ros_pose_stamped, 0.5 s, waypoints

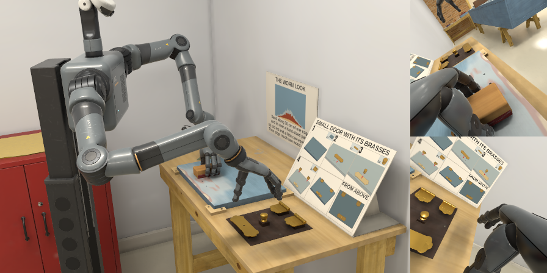R 585 -429 195, 0 0 -100, 97 23 0, 96, tips 17 -13 122, 29 106 123, 6 107 125, -18 107 121. L 424 107 45, -10 -13 -99, -37 92 -8, 53, tips 16 -8 124, 26 -77 124, 6 -78 124, -15 -78 121. Camera 498 -1640 803, -4 94 -33, 100 2 -5
right_pose: {position: {x: 0.5852, y: -0.4285, z: 0.1952}, orientation: {x: 0.621, y: 0.784, z: 0.001, w: 0.002}}
right_gripper: {position: 0.0960}
right_thumb: {thumb_x: 0.0169, thumb_y: -0.0127, thumb_z: 0.1219}
right_index: {index_x: 0.0291, index_y: 0.1060, index_z: 0.1235}
right_middle: {middle_x: 0.0056, middle_y: 0.1070, middle_z: 0.1246}
right_ring: {ring_x: -0.0180, ring_y: 0.1068, ring_z: 0.1211}
left_pose: {position: {x: 0.4237, y: 0.1071, z: 0.0451}, orientation: {x: 0.187, y: -0.979, z: 0.052, w: 0.062}}
left_gripper: {position: 0.0531}
left_thumb: {thumb_x: 0.0161, thumb_y: -0.0077, thumb_z: 0.1236}
left_index: {index_x: 0.0263, index_y: -0.0771, index_z: 0.1241}
left_middle: {middle_x: 0.0056, middle_y: -0.0776, middle_z: 0.1237}
left_ring: {ring_x: -0.0153, ring_y: -0.0775, ring_z: 0.1210}

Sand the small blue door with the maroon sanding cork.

right_pose: {position: {x: 0.5860, y: -0.4279, z: 0.1947}, orientation: {x: 0.621, y: 0.784, z: 0.001, w: 0.002}}
right_thumb: {thumb_x: 0.0168, thumb_y: -0.0127, thumb_z: 0.1219}
left_pose: {position: {x: 0.4240, y: 0.1075, z: 0.0436}, orientation: {x: 0.187, y: -0.979, z: 0.054, w: 0.062}}
left_gripper: {position: 0.0674}
left_thumb: {thumb_x: 0.0172, thumb_y: -0.0033, thumb_z: 0.1233}
left_index: {index_x: 0.0275, index_y: -0.0872, index_z: 0.1252}
left_middle: {middle_x: 0.0056, middle_y: -0.0876, middle_z: 0.1242}
left_ring: {ring_x: -0.0164, ring_y: -0.0870, ring_z: 0.1210}
